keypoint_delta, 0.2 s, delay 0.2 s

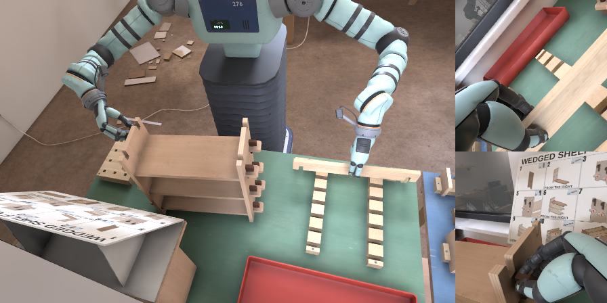R -356 589 521, 78 61 -13, -14 -3 -99, 3, tips 12 32 104, 18 47 103, 2 48 104. L 246 790 464, -1 100 0, 27 0 96, 7, tips 13 -30 105, 17 -50 105, 4 -49 105. Base. Camera 1692, -12 81 58, 99 15 0

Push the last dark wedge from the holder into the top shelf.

R500502495499501497500501506t504524489i499488496m501490495 L500500500498499494502499507t501483494i500511496m500507497 B500500500
